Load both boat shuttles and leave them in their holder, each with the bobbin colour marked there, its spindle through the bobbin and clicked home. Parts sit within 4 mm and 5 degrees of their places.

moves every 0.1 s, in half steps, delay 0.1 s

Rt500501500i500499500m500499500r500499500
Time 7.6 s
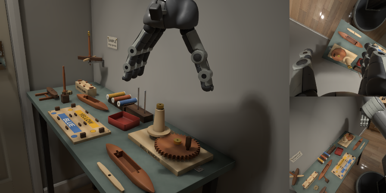C520 R512535385500600500411500546152t500408676i530590678m500590678r470590678e427451434

R497502501500498500500t500509500i500491500m500491500r500491500
R497506503500496500500t500512500i500488500m500488500r500488500
R494514506500490500500t500510499i500489499m500489499r500489499
R488524511500484500500t500508499i500490499m500490499r500490499
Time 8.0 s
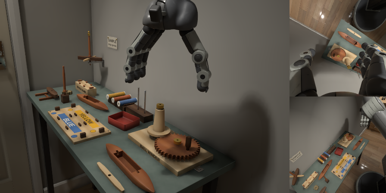C520 R512536386500600500410500544138t500418677i530579679m500579679r470579679e427451434

R484532516500480500500t500507500i500489500m500489500r500489500
R481538517499478502500t500507500i500488500m500488500r500488500
R481540517499478502500t500507500i500488500m500488500r500488500
R482540515500476500500t500508499i500488500m500488500r500488500
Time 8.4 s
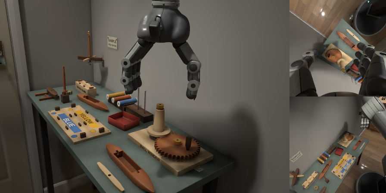C520 R508544389499600500404499529116t500426676i530565678m500565678r470565678e425451436

R481540517500476500500t500508499i500488500m500488500r500488500
R481542517499478502500t500509500i500488500m500488500r500488500
R484542516499478502500t500510500i500488500m500488500r500488500
R484542516500478500500t500511500i500488500m500488500r500488500
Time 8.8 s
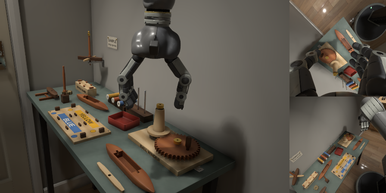C520 R504553393498600500401499512092t500435676i530551678m500551678r470551678e424451438

R482542515500478500500t500511500i500489500m500489500r500489500
R481542517499478502500t500511500i500495500m500495500r500495500
R482542515499478502500t500511500i500496500m500496500r500496500
R482544515500478500500t500512500
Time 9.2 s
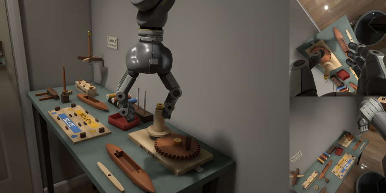C520 R500564396498600499400498492067t500449676i530540678m500540678r470540678e424452440

R484544516500478500500t500507500i500499500m500499500r500499500
R482544515500478500500t500506499i500495499m500495499r500495499
R484542516500480500500t500504500i500499500m500499500r500499500
R483542513499480502500t500507499i500497500m500497500r500497500
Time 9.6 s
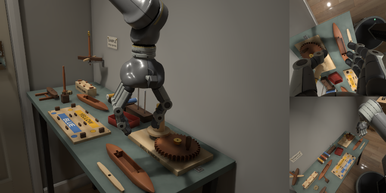C520 R497573399498600499403498478056t500457676i530537678m500537678r470537678e424453441

R484544516499478502500t500515497i500493499m500493499r500493499
R485544514500478500500t500501500i500501500m500501500r500501500
R485544514502480501500
R483544513502480501500
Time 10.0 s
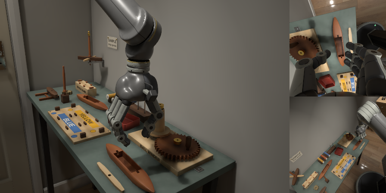C520 R493583402497600498408497462046t500464675i530534678m500534678r470534678e425455442

R483544513500480500500
R484544516500480500500
R486542514500482500500
R488536511500486500500
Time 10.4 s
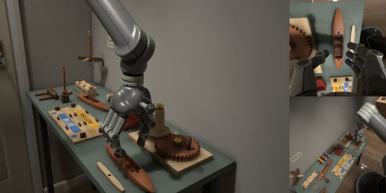C520 R490593406497600498415496448053t500461676i530537678m500537678r470537678e427458443

R491528507500488500500
R494518504500492500500
R497508503
hold
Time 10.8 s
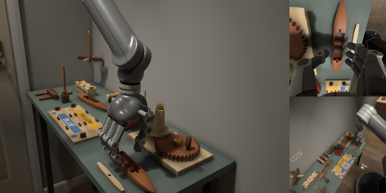C520 R488598407497600498419496442053t500460676i530537678m500537678r470537678e428460443

R500500500
hold
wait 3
R499504497
R498510493500502500500
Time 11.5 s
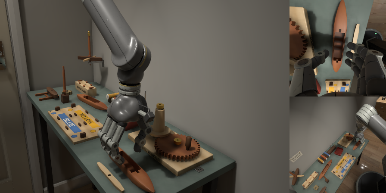C520 R488598407497600498419496442053t500460676i530537678m500537678r470537678e428460443

R499520491500504500500
R498528493500504500500
R499532496
R501530498
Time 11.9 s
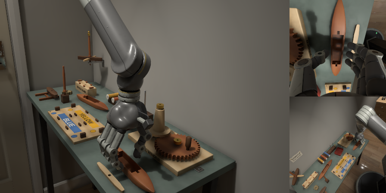C520 R487604405496600498417496444053t500460676i530537678m500537678r470537678e430463443

R500520500
R500510500
R500504500
hold
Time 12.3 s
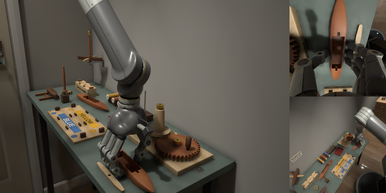C520 R488607405497600498417496444053t500460676i530537678m500537678r470537678e432466442

hold
hold
Rt500505500i500495500m500495500r500495500
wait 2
Rt500505500i500496500m500496500r500496500
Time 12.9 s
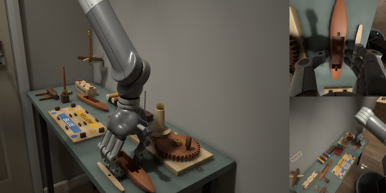C520 R488608405497600498417496444047t500463676i530534678m500534678r470534678e432466442

Rt500499500i500496500m500496500r500496500
Ri500496500m500496500r500496500
Rt500501500i500501500m500501500r500501500
Rt500506499i500500499m500500499r500500499
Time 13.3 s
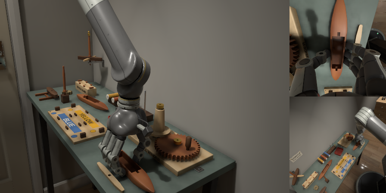C520 R488608405497600498417496444042t500464676i530530678m500530678r470530678e432466442

Rt500511498i500497499m500497499r500497499
Rt500512497i500494499m500494499r500494499
R500496500
R500490500t500511497i500493499m500494499r500494499
